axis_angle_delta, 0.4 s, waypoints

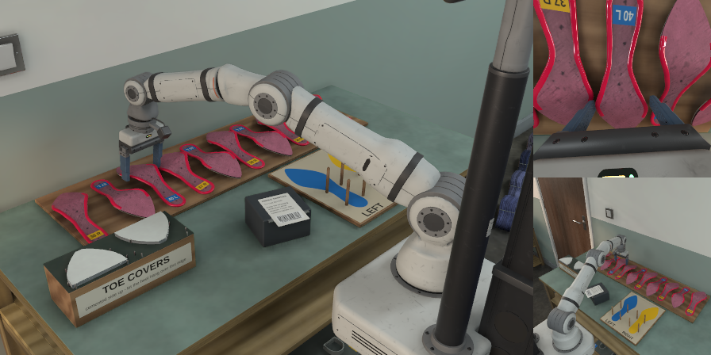R 785 236 48, 8 8 -99, -16 98 7, 95. Base. Camera -419 921 833, 63 -59 -51, -68 -73 1

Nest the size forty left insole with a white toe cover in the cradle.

position: 0.0 0.0 0.0; gripper: 8.3
base: 0.0 0.0 0.0
